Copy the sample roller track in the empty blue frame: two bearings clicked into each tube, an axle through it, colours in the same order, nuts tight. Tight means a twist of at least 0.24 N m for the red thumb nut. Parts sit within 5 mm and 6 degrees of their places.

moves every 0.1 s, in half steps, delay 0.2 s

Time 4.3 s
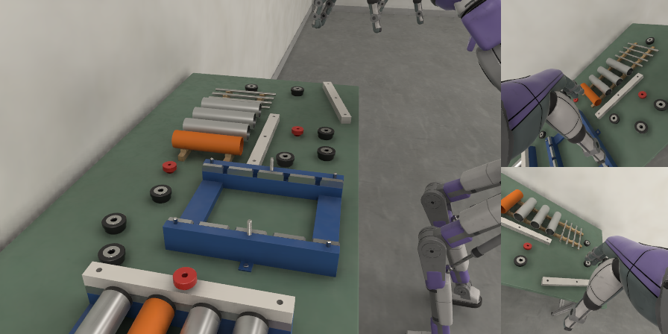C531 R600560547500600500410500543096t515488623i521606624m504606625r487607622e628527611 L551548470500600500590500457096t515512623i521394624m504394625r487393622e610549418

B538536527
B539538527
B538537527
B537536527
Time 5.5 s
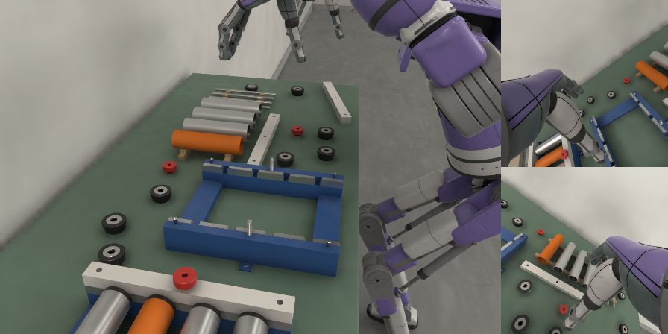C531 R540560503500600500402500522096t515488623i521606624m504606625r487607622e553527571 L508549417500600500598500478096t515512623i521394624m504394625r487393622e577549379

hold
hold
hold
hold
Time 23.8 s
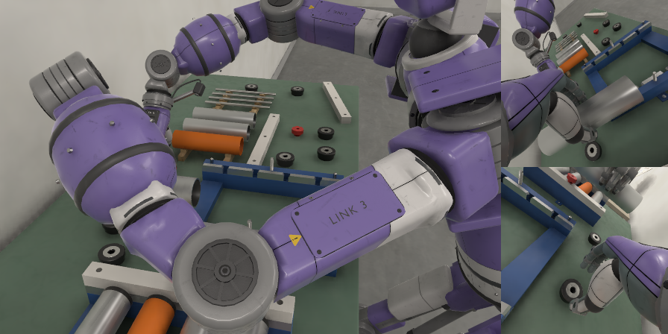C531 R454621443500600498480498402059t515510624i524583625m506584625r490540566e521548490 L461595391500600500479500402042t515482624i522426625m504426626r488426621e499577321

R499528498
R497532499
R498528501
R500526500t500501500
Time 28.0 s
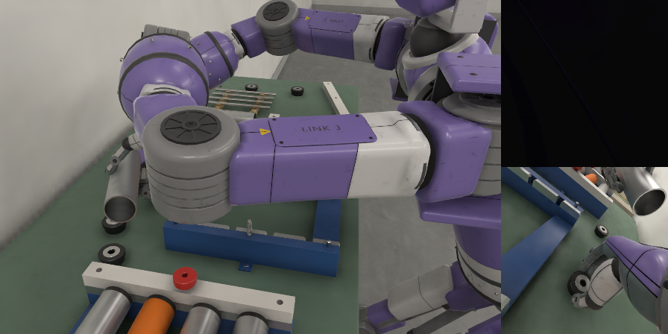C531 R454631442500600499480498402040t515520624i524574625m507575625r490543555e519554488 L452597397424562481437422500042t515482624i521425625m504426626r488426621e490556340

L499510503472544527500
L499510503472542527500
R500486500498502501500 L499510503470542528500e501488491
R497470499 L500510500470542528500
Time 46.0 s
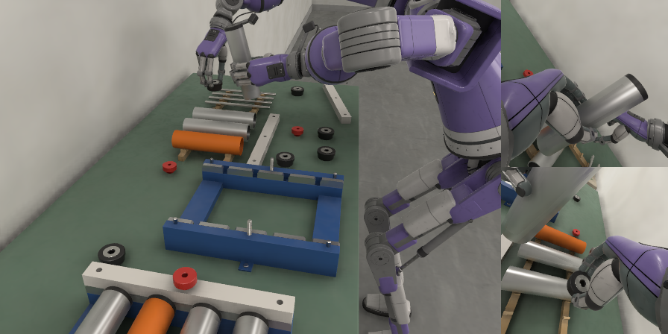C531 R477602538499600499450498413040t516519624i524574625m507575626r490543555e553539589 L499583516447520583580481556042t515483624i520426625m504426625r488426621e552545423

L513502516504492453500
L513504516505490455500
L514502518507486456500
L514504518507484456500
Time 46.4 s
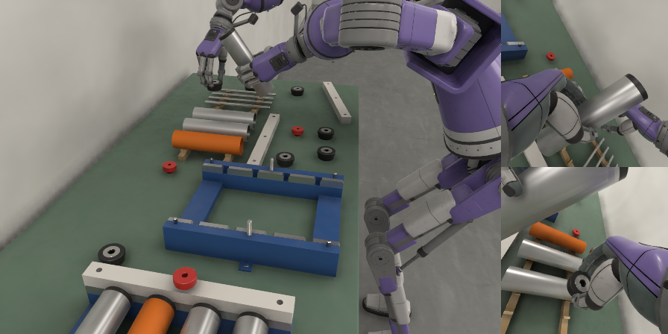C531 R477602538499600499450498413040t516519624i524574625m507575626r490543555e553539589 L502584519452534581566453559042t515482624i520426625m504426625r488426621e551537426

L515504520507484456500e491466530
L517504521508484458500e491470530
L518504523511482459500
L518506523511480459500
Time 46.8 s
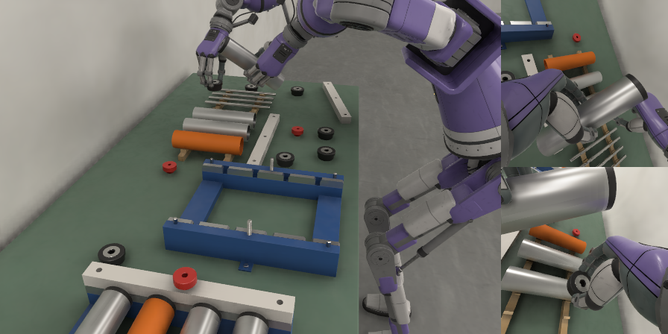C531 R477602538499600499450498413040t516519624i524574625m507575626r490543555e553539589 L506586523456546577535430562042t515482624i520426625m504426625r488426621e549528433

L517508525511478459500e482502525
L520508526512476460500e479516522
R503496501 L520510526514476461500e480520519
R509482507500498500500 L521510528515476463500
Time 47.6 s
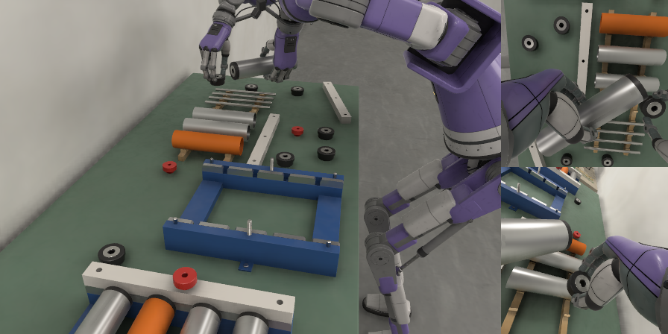C531 R480597540499600498452498413040t516519624i524574625m507575626r490543555e555536592 L514590534460555573472417547042t515482624i520426625m504426625r488426621e542531442

R542440532496494500500 L525512533522474469500
R545438535496492500500 L526512535524474468500e493520503
R548440536496492500500 L528512536524476470500e494520500
R550444537496492500500 L528514536527476471500e495524498
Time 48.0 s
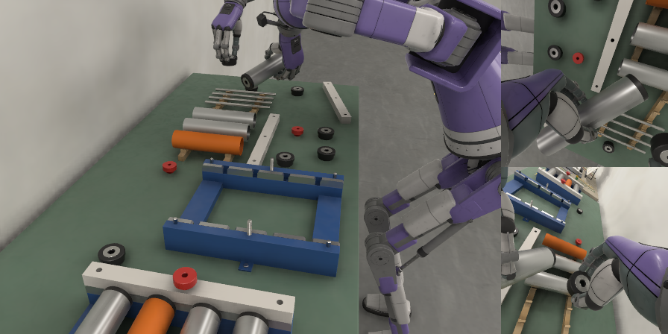C531 R490582548499600495456495410040t516519624i524574625m507575626r490543555e564526605 L520593543459553574440423522042t515482624i522426625m504426625r488425621e539536444

R553450538497492499500 L528514536528476473500
R556458541497490497500e544496553 L529514538530478472500
R560460544495490498500e548504558 L532514541532478473500
R561470548495490498500e551510559 L530516541533478475500
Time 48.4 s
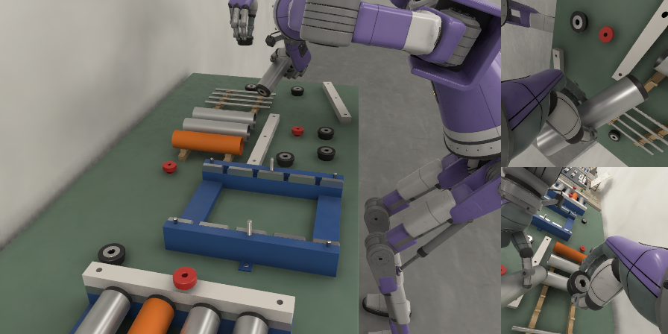C531 R500572555499600493461493408040t516519624i524574625m507575626r490543555e571521613 L526595550456548576425434498042t515482624i522426625m504426625r488425621e538540444

R563476547496490500500e551520559 L530516541534480477500
R564484549496490500500e552524556 L530516540536482478500
R567496550495490498500e553532554 L532518541536484478500e494558507
R563506547495490498500e551540550 L536518544536486478500e499610503
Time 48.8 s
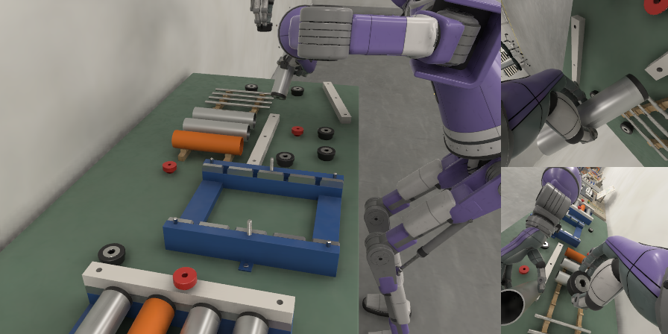C531 R514566565499599489468489406040t516519624i524574625m507575626r490543555e583524626 L532598559451537579417454470042t515482624i522426625m504426625r488425621e537547445

R561520546495490498500 L536520544539488479500e513652501
R554528540495490498500 L526526537537490484500
R547532534497492499500 L521536530529490488500
R540536527497494499500 L515544520518492492500
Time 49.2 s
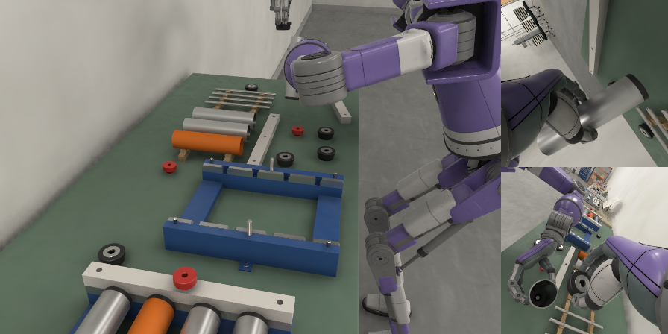C531 R528568575500599485475485404040t516519624i524574625m507575626r490543555e595531637 L539602569448523582415479452042t515482624i522426625m504426625r488425621e537569446

R529538518497496499500 L508544508510496498500
R519538509 L503532501
R510534502499498498500 L500520500
R504520498 L500510500
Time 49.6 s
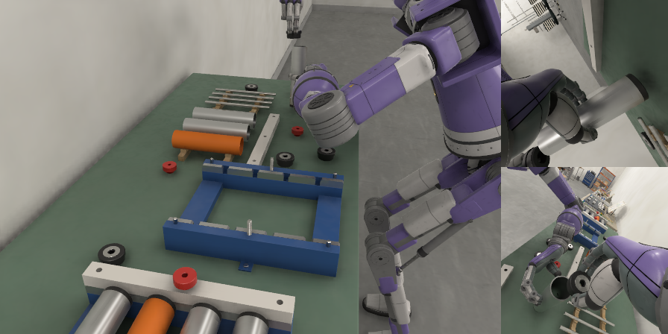C531 R536576580501599483478483404040t516519624i524574625m507575626r490543555e603537643 L541611572445516582416490446042t515482624i522426625m504426625r488425621e544591447

hold
hold
hold
R508504499501500502500
R516510496500500504500
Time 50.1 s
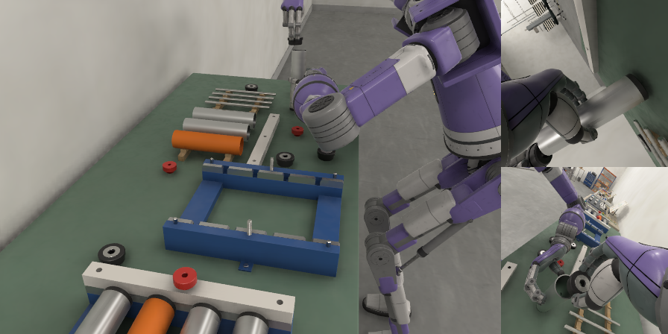C531 R537580580502598482479483404040t516519624i524574625m507575626r490543555e604540644 L541613572445516582416490446042t515482624i522426625m504426625r488425621e545592447

R518512497499502507500
R517512495
R511510495
R504510498
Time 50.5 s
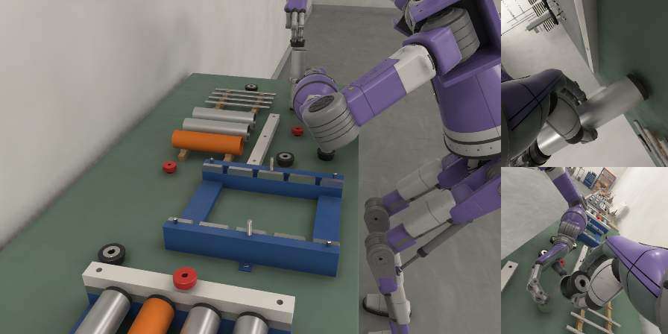C531 R540582579498598482479482404040t516519624i524574625m507575626r490543555e608541645 L541613572445516582416489446042t515482624i522426625m504426625r488425621e545592447

R500508500
R500508500
R499508498
R499508498501500502500
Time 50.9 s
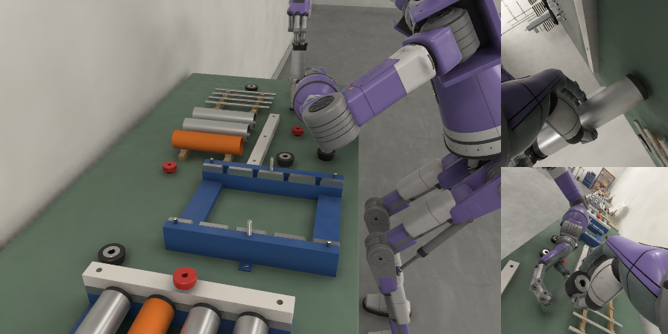C531 R541584579498598482479482404040t516519624i524574625m507575626r490543555e608542645 L541613572445516582416489446042t515482624i522426625m504426625r488425621e545592447

R501508497
R501510497
R499510498
R499508498
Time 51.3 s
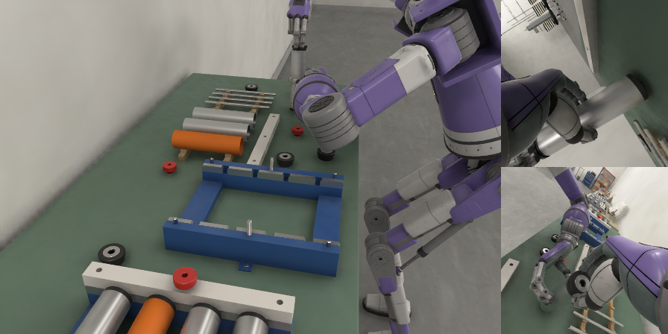C531 R540586578497598483479482404040t516519624i524574625m507575626r490543555e608543645 L541613572445516582416489446042t515482624i522426625m504426625r488425621e545592447

hold
L500498500
hold
hold
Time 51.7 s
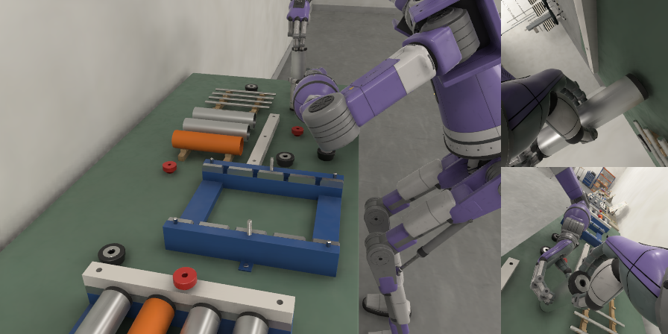C531 R540587578497598483479482404040t516519624i524574625m507575626r490543555e608543645 L541613572445516582416490446042t515482624i522426625m504426625r488425621e545592447

R502510499t504532490i498485497m499484495r500500501 Lt501477495i499512497m501507499
R501516497t505542484i498479495m499479492
R501520497t505542483m499478492
R501526497t505542483i497477494m499477492
R501528497t504542483
R502530499
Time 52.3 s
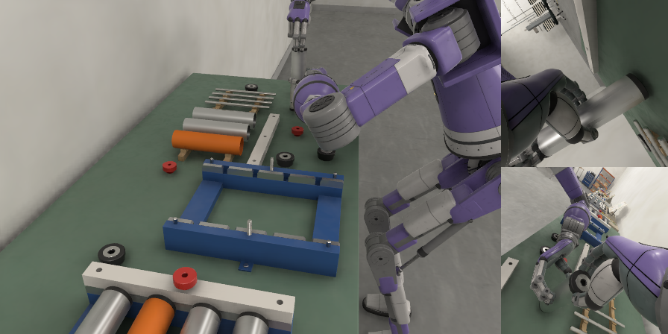C531 R540588578496598482479482404039t516521624i524574625m506575625r490543556e608543645 L541613572445516582416489446042t516483624i521426625m505426625r488426621e545592447

hold
R501526502 Lt498476495r500502500
R501516502
R500508504
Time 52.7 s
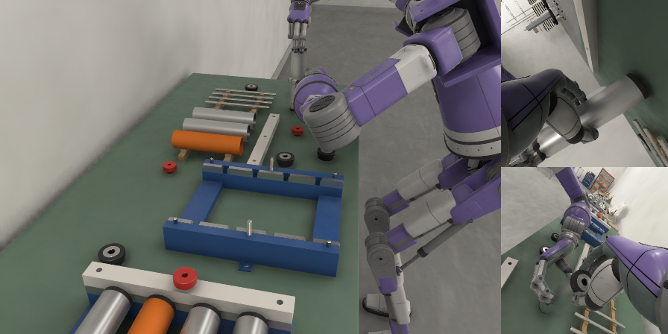C531 R540588577496598482479481404038t516521624i523574625m505575625r490543556e608544646 L541613572445516582416489446042t516483624i521426625m505426625r488426621e545592447

R500500504
R502492504
R502488504
R499486503
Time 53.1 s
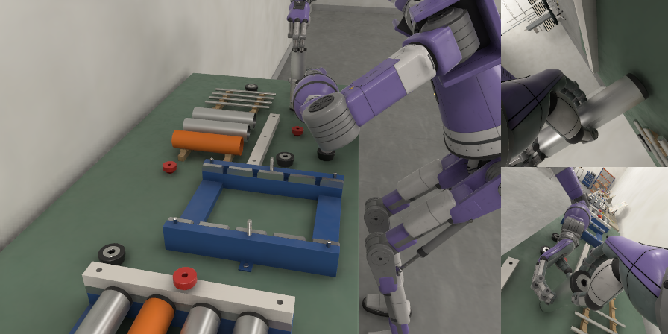C531 R540588578497598482479482404038t516521624i523573625m505574625r490543556e608544646 L541613572445516582416489446042t515483625i521426625m505426625r488426621e545592447

hold
hold
hold
R500500500
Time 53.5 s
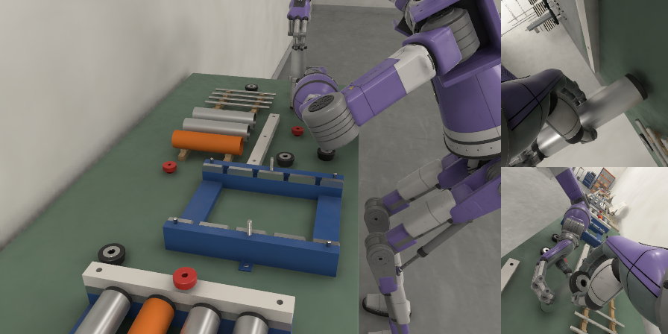C531 R540586578497598482479482404038t517520624i523573625m505574625r490543556e608543646 L541612573445515582416490446042t514482624i521426625m504426626r488426622e545592447

R500504500t502533489i499483496m500483494
R500504500t500512498i500494499m500494499
Rt500499500i500501500m500501500
Rt500499500
Rt500499500i499502500m500502500
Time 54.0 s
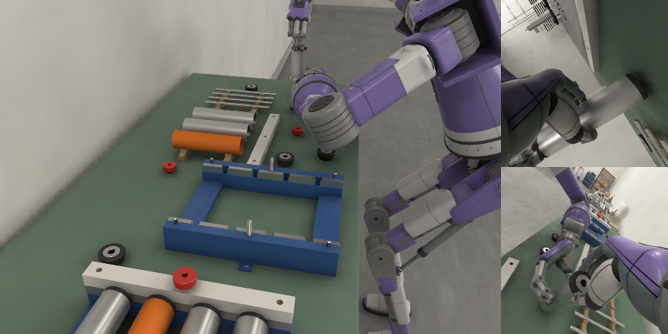C531 R540587578497598482479482404040t516519625i524574625m505574625r490543556e608544646 L541612573445516582416490446042t514482624i521426625m505426626r488425622e545592447

Rt500499500i499502500m500502500
Rt500495499i500506500m500505500r500499501
Rt499493499i500508500m500507500r500499505
Rt499495500i501505500m501504500r500499505
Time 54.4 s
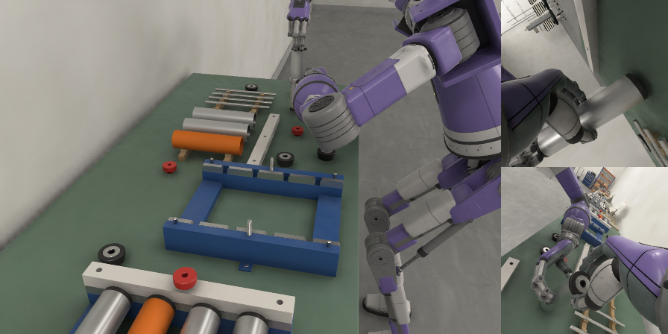C531 R540587578497598483479482404045t517516625i523576625m505577626r490543556e608544646 L541613572445516582416489446042t514482624i521426625m505426626r488425622e545592447

Rt499499500i500501500m501501500r500499505
R500496500t499505501i500497500m501497500r500498506e499492498 Lt501477495r500504499
R497478503t499511500i500491500m500491500e498484496
R491456510502500499500t500513500i500488500m500488500 L500494500
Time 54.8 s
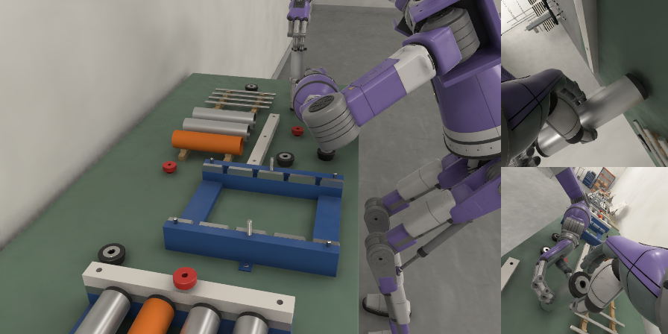C531 R540587578497598483479482404057t516511624i524582625m506582626r490542562e608543646 L541613572445516582416489446042t514482624i521426625m505426626r488425622e545592447

R475436517504498498500t500511500i500488500m500487500 L499476498499500498500
R455418521508496499500t500502499i500498499m500498499 L492458497496498495500
R437416526512496497500t501516496i499492498m500492497r500501498 L472464490488490481500
R426422529514494496500t500502500i500496500m500497500r500501500 L453478481482480467500
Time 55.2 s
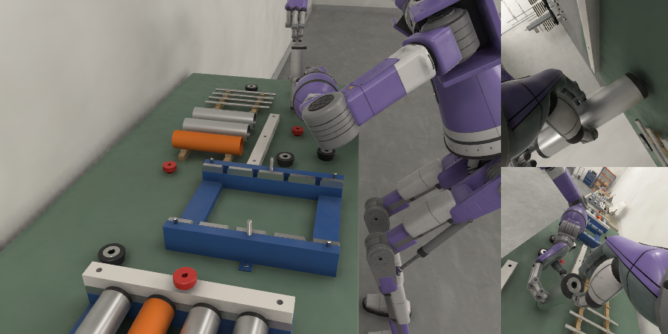C531 R538578581497599484480484403031t515524624i523570625m506570626r490540566e606539644 L541610572445516582416490446042t515483625i521426625m505426626r488426621e544591447

R412438533514494496500t500500501i500498501 L441496477477476460500
R403460537516496497500t500499501i500501501m500500501r500500501 L433506476472474455500
R409510536514498498500t501517495i499493498m499492497r500500498 L432510477472474455500
R418556532513498499500t500502500i500498500m500498500r500499500 L432510477474472454500
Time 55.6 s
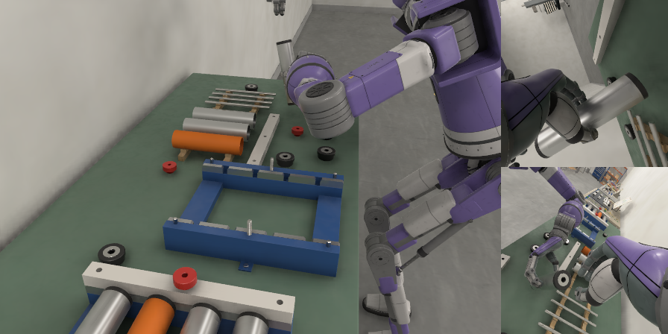C531 R522561588500600493483493402021t515529624i523566625m506565625r490541566e591530635 L532606569442539571423499437042t515483625i521426625m505426626r488426621e541584446

R437592526509500501500t499495502i501501501m500502501e453530470 L430510478472472455500
R458612518505502502500t499490503 L427506476472472453500
R473620514503504503500 L429502476472472453500
R482620510 L430502478472474455500
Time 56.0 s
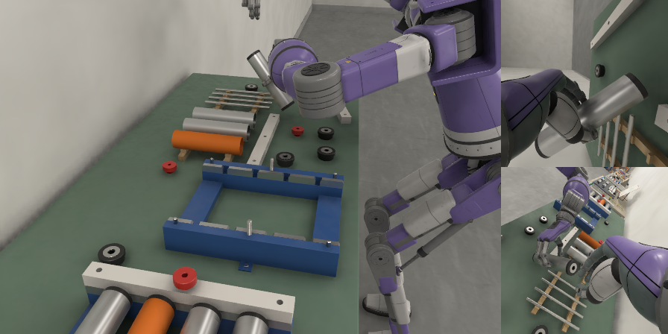C531 R504573595502600501484501401018t515531624i523564625m506564625r490540566e574534624 L515611562451575545441509420042t515483625i521426625m505426626r488426621e536573451

R489620505499504503500 L428502478472474455500
R492614501 L430500478475474456500
R496604502499502503500 L435496480477474462500
R498594501499504503500 L442498481477478466500
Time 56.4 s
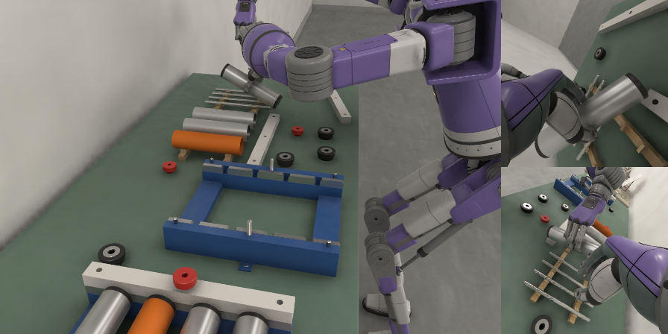C531 R500599597501600501482501402021t515529625i524565626m506565625r490540566e572546625 L500612556475595519462508408042t515483625i521426625m505426626r488426621e532568461

R500572500 L454498485482484473500
R500552500498502501500 L466498491487486479500
R500528500 L481498495
L495498498497498499500
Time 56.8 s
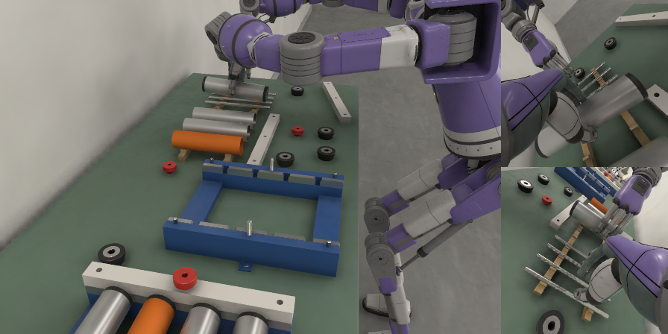C531 R499618597500600500480500402021t515529625i524565626m506565625r490540566e571555626 L490612551498600502477502403042t515483625i521426625m505426626r488426621e530565474

hold
hold
R500508500
R500520500
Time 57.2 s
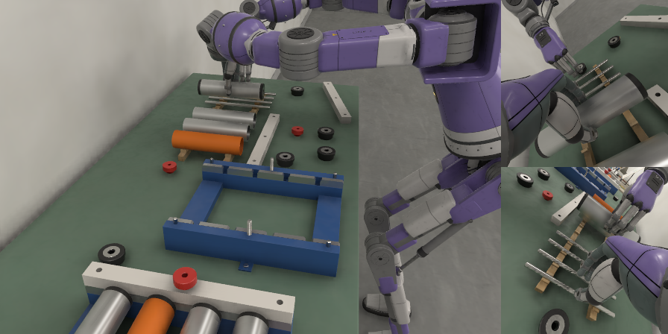C531 R499620597500600500479500402021t515529625i524565626m506565625r490540566e571556626 L488612551500600500479500402042t515483625i521426625m505426626r488426621e530565475

R498528501
R498532501
R500532500
R503528501t500503500i500497500m500497500 L500498500t499476495i500512498m499508498
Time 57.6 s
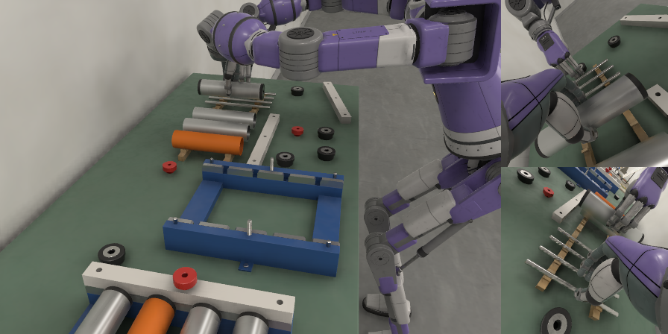C531 R499625597500600500479500402021t515529625i524565626m506565625r490540566e571559625 L488612551500600500479500402042t515483625i521426625m505426626r488426621e530565475

R501522502t501505499i500497499m500498499
R500516500t501510498i499495499m500496499r500501498
R499510498t500501500i500499500m500499500r500501500
Rr500500501
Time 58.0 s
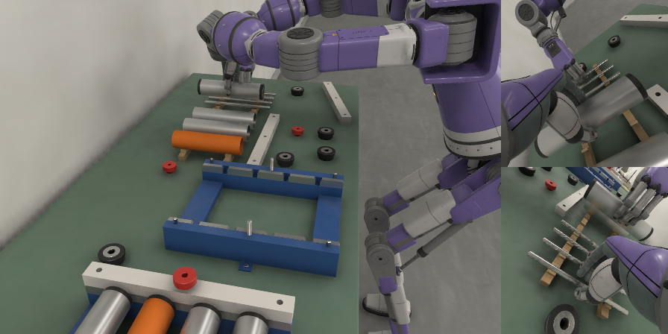C531 R499630597500600500479500402015t515532624i524562625m506563625r490540566e570562624 L488612551500600500479500402042t514483625i521426625m504426626r487426621e530565475

Rt499496501
hold
Rt500502500i500497500m500498500
Rt500505500i500495500m500495500
Rt500505500i500494500
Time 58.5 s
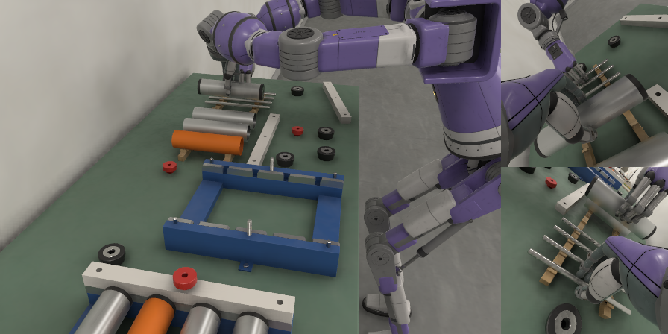C531 R499631597500600500479500402015t515532624i524562625m506562625r490540566e570562624 L488612551500600500479500402042t514483625i521426625m503426626r487426621e530565475

Rt500505500i500494500m500495500
Rt500501499i500498499m500500499
Rt501507497i499496498m500498498r500500499
Rt501513495i498494497m500495497r500500497
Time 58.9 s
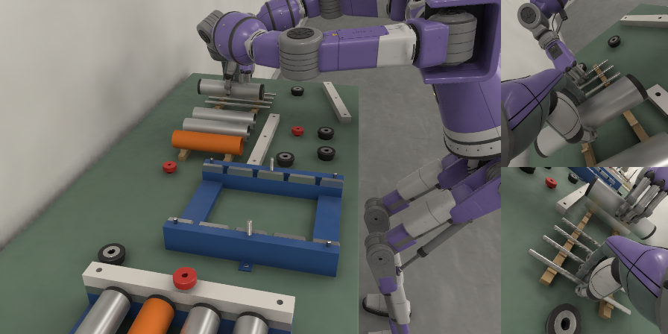C531 R499631597500600500479500402007t515535625i524557626m506557626r490540566e570562624 L488612551500600500479500402042t514483625i521426625m503426626r487426621e530565475

Rt502516495i498493498m500494498
Ri498493497r500500497
Rr500500497
Rt501513495i499492497m499494497r500500497
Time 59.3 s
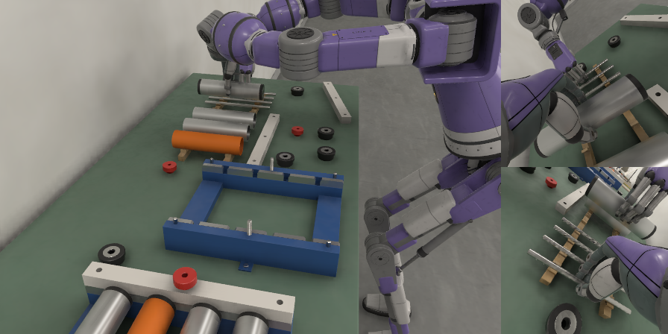C531 R499631597500600500479500402005t515537624i524557626m507557625r490540564e570562624 L488612551500600500479500402042t514483625i521426625m503426626r487426621e530565475

Rr500500497
hold
R502496499r500501497 L500502500
R503480501e502480504 L500516500
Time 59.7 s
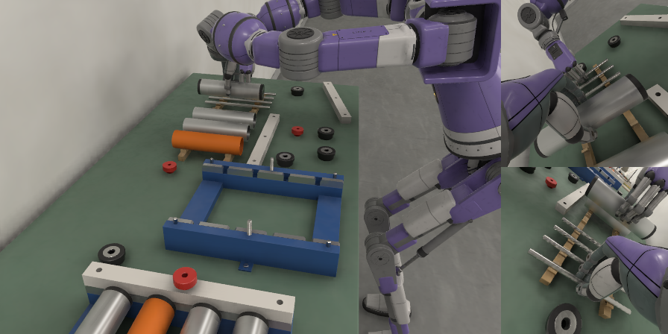C531 R499631597500600500479500402005t515537624i524557625m506557625r490540560e570562624 L488612551500600500479500402042t514483625i521426625m503426626r487426621e530565475

R506462504501502502500 L503534501500502500500
R524452511507506510500r500501498 L503544501
R551452518512510519500 L501546502e502518506
R575468508515514524500 L500536500e502512504
